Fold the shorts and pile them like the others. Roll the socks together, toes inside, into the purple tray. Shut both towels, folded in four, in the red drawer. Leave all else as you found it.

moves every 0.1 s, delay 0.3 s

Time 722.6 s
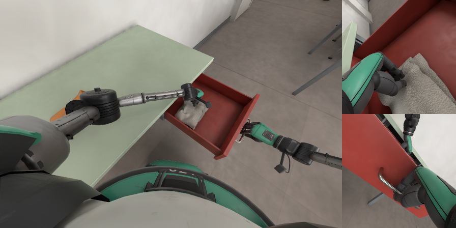C562 R592645301481589542429458556000t514539624i520550626m504547624r487553622l473549609e625542227 L535646348500600500437501422002t517467624i521449626m503450626r488452622l472451610e444573297 E509554

Li497527485m502516491
Lt504455475
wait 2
L499502500
L500500499
L502496499
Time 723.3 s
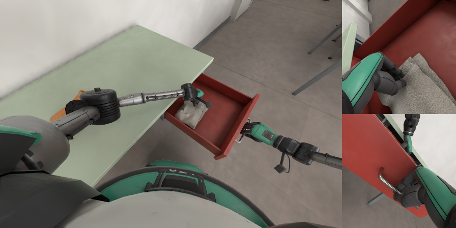C562 R592645301481589542429458556000t514539624i520550625m504547624r487553622l473549609e625542227 L535646348500600500437501422002t517466624i521448626m504450627r488452622l472451610e444573297 E509554

L503493500
L505491500500502500500
L507490499500505500500
L508492499500506500500
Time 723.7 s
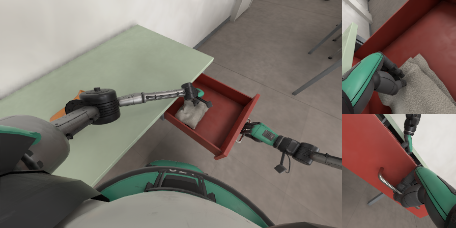C562 R592645301481589542429458556000t514539624i520550625m504547624r487553622l473549609e625542226 L535645348500600500437500422001t518466624i521448626m504449627r488452622l472451610e444573297 E509554

L508493500500505500500
L507495500500504500500
L505496500500503500500
hold
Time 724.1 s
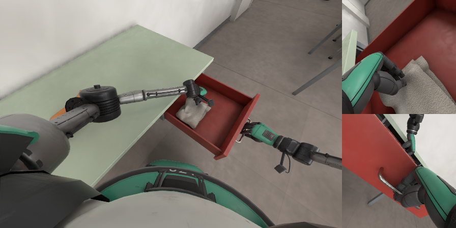C562 R592645301481589542429458556000t514539624i520550625m504547624r487553622l473549609e625542226 L538642348500600500433500426001t518465624i521448626m504450627r488452622l472451610e445571298 E509554

L501499500
Rt500516494m500498499r500499500
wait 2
L500502501
L500504502500498500500
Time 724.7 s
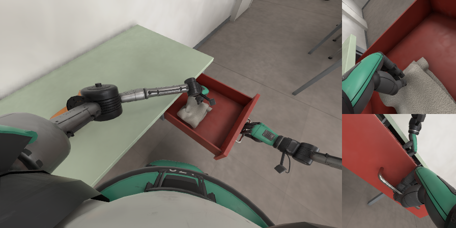C562 R592645301481589542429458556000t514539624i520550626m504547624r487554622l473549609e625542226 L540640348500600500430500429001t518465624i521448626m504450627r488453622l472451610e447570299 E509554

L501505503
L501505503500498500500
L501504503500497500500
L500504503
hold
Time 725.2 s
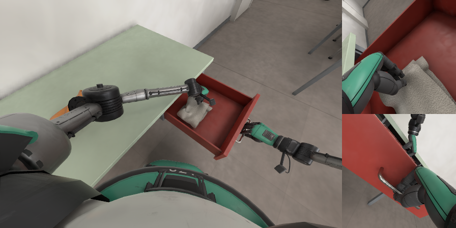C562 R592645301481589542429458556000t514539624i520550626m504547624r487554622l473549609e625542226 L540642348500600500431500427001t518465624i521448626m504450627r488453622l472451610e448571298 E509554

L500501501500499500500
hold
hold
L501500501t503457476i497528485m502516491
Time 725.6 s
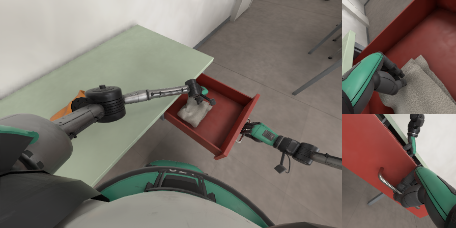C562 R592645301481589542429458556000t514539624i520550626m504547624r487554622l473549609e625542226 L540643349500600500433500426001t518465624i521448626m504450627r488453622l472451610e449571298 E509554

L501500502t501469486i498516492m501506495r499493501l499494501
L502499503t498496497i500492500m500489498r499483501l498482501
L502499502t496517500i498478500m500479499r499471501l499474500
L502499502t496521500i497477499m500478498r500480500
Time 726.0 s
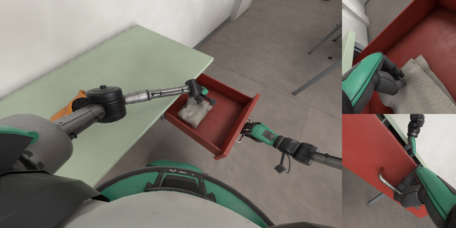C562 R592645301481589542429458556000t514539624i520550626m504547624r487554622l473549609e625542226 L540644350500600500434500425001t518465624i522448626m503450627r488452622l472451610e450571298 E509554

Rr500498499 L502500502t498520500i497480498m501482499r501491499l501490499
L502500503t500507500i499492499m501492500r501495499l502493499
L502500502i499498500
L502500502m500501500
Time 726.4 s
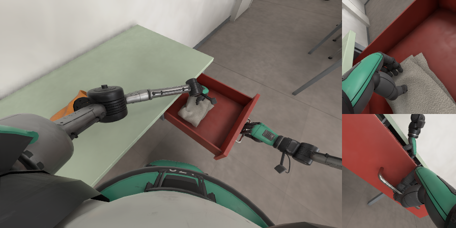C562 R592645301481589542429458556000t514539624i520550626m504547624r487554622l473549609e625542226 L541643351500600500434500425040t515481624i522426626m504426625r487426623l471425610e451571298 E509554

L502500502t500499500i500501500
L502499503i500501500
L502499502
L502500502
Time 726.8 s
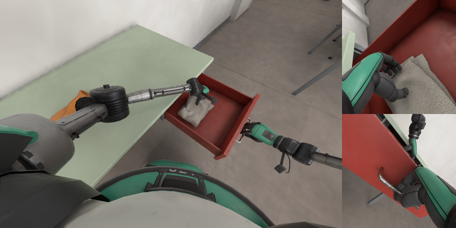C562 R592645301481589542429458556000t514539624i520550626m504547624r487553622l473549609e625542226 L542644352500600500434500425048t515485624i521422625m504422625r487422622l473420609e452571298 E509554

L502500502
L502500503
hold
L501500501
